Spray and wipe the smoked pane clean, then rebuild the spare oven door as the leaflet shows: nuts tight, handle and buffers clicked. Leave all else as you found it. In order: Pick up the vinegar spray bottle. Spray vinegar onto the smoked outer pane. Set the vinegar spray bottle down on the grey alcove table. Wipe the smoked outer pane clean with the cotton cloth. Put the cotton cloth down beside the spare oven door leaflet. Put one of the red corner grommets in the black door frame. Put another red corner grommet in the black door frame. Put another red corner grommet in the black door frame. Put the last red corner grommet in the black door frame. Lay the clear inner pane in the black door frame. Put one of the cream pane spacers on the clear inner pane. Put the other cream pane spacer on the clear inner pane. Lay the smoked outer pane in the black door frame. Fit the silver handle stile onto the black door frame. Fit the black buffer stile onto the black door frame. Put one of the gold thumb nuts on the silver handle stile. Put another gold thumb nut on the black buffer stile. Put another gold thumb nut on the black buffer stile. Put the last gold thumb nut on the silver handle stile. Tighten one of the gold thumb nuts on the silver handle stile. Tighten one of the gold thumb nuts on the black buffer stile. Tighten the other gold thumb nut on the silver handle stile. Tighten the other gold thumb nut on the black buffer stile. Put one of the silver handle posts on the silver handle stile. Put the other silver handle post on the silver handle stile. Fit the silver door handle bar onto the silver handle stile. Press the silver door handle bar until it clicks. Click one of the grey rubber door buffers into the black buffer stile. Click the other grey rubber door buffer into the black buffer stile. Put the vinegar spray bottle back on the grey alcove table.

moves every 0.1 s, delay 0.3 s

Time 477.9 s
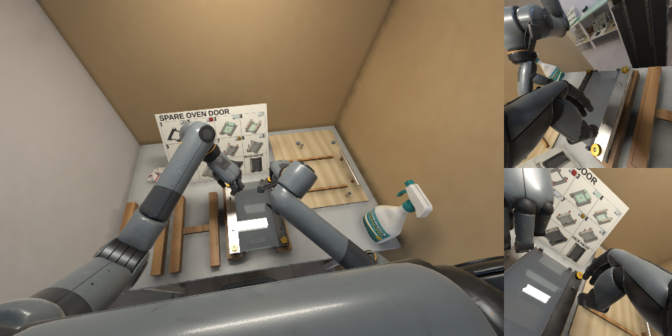C555 R520642340499600500489500599026t517525623i525568625m506568624r487540567e584614251 L479642335501600501413500549026t517475624i525432625m506432625r487460567e430609268

R500505500
hold
hold
hold
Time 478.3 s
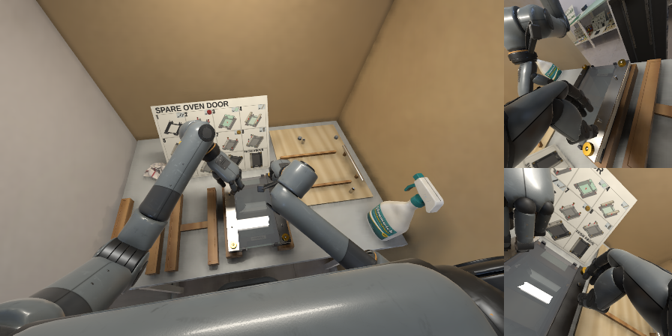C555 R520640339499600500490500599026t517525623i525568625m506568624r487540567e584613251 L479641335501600501413500549026t517475624i525432625m506432625r487460567e430608269

hold
R499493505500495500500 L499492505500495500500e494498503
R498485510500488500500 L499484509500488500500e486494505
R498483513500477500500 L499483511500477500500e480495499
